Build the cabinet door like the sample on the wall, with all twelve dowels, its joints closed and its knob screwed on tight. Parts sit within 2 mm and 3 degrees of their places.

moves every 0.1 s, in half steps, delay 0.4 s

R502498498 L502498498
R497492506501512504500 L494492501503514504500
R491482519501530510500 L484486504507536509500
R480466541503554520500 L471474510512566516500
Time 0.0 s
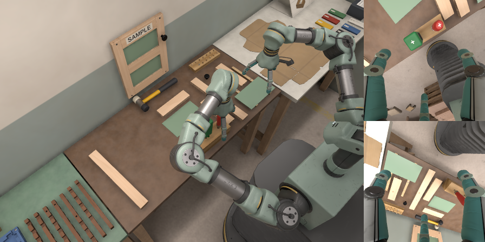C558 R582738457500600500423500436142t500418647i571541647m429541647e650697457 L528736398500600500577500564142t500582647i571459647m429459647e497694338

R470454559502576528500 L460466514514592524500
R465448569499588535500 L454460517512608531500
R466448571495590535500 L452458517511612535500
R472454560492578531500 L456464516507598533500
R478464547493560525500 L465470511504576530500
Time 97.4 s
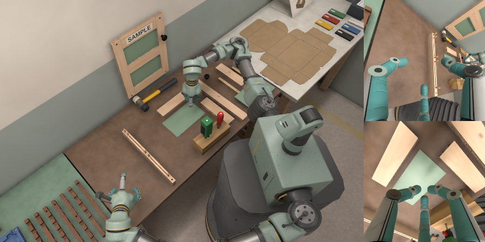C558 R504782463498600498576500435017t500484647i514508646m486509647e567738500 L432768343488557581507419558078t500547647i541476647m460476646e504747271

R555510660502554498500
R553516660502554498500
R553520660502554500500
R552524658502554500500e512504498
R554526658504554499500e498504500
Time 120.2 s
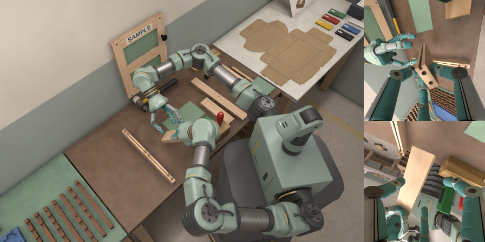C558 R480765410549556433584490553089t500447647i546526647m455526647e516727479 L486745387462584537583550473012t500523646i507493642m493493642e508695294

R504500497 L460490419481400450500
L466494430478410461500
L474502445479424469500
L483514462485450480500t500472484i500518494m500518495
L490524475491472491500
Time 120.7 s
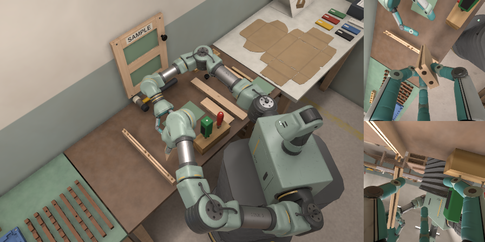C558 R483771408547547425588481544089t500447647i545526647m455526647e518731481 L478740370488599512592507539012t500523646i507493642m493493642e510691297

L496522484
hold
hold
hold
hold
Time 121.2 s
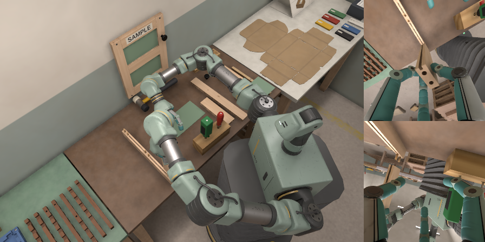C558 R483771408547547425588481544089t500447647i545526647m455526647e519731481 L474743362500600500573500568012t500522646i507493642m493493642e510691301

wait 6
L507506495
L509514493
L509522493
L507524495
L506526497
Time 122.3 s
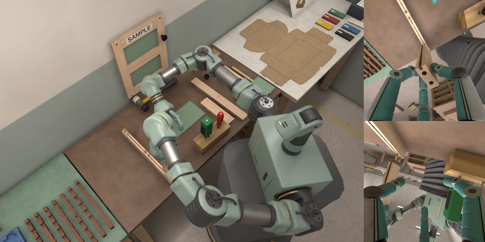C558 R483771408547547425588481544089t500447647i545526647m455526647e519731481 L474744361500600500573500569012t500522646i507493642m493493642e509691300

L504526499
L504524499
L504524497
L504524497
hold
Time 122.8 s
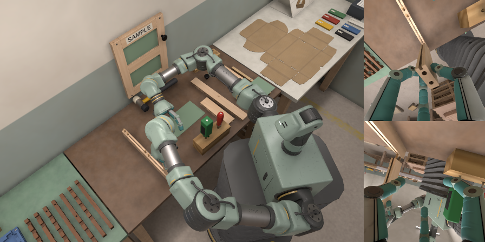C558 R483771408547547425588481544089t500447647i545526647m455526647e518731481 L475749361499600500573500569012t500522646i507493642m493493642e508694298

hold
Lt500475488i485512488m515512488
hold
hold
hold
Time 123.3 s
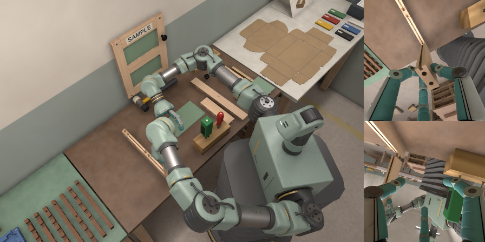C558 R483771408547547425588481544089t500447647i545526647m455526647e518731481 L475750361499600500573500569012t500522646i507493642m493493642e507695298

R502496498 Lt500483493i489510492m511510492
Lt500494498i496504498m504504498
Lt500501500i501500500m499500500
Lt500502500i502499500m498499500
Lt500503500i503499500m497499500
Li502499500m498499500
Lt500501499m498499500
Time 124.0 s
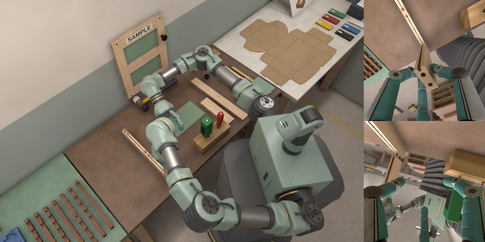C558 R483771408547547425588481544089t500447647i545526647m455526647e518731481 L475752361500600500573500569014t500522646i506490642m494490642e507696298

hold
L502502498t500503500i505498501m495498501
L502526500t500512501i517493503m483493503
L502552502t500516501i523491504m478491504
L505570503t500512500i520493503m480493503
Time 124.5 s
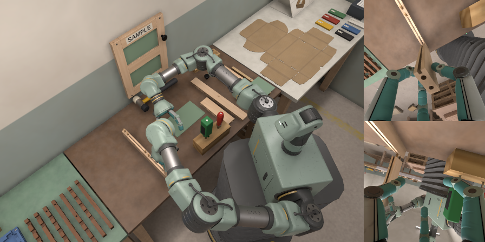C558 R483771408547547425588481544089t500447647i546526647m455526647e519731481 L475752361500600500573500569020t500525646i509489642m491489642e507696298

L505572503t500506500i513496502m487496502
L505566503502500500500i507498501
L504556501
L502548500m498499500e484546500
L504542497e488538498
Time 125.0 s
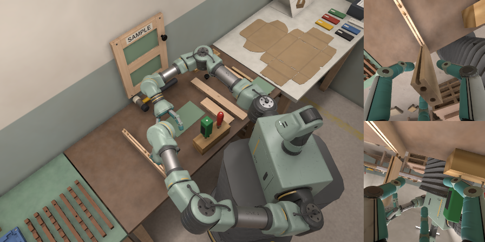C558 R483771408547547425588481544089t500447647i545526647m455526647e519731481 L475760361500600500573500569058t500540646i530481646m470481646e504702297

L504548497m499500500e486540504
L501552496
L501556496
L503558495
L503560495
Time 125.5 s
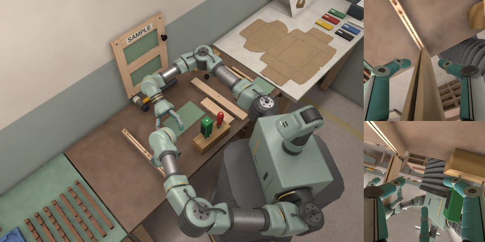C558 R483771408547547425588481544089t500447647i545526647m455526647e518731481 L475769362499600501573500569065t500541646i535480647m465479646e502707296

L503562495
L503560494
hold
hold
hold
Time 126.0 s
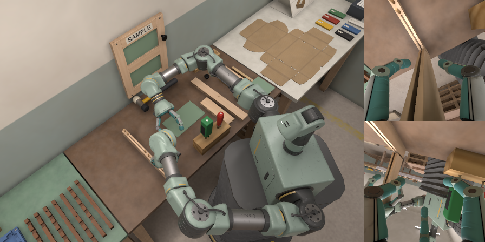C558 R483771408547547425588481544089t500447647i546526647m455526647e518731481 L475771362500600501573499569065t500541646i535480647m465480646e502710296

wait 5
R496500499
R496502499
hold
hold
hold
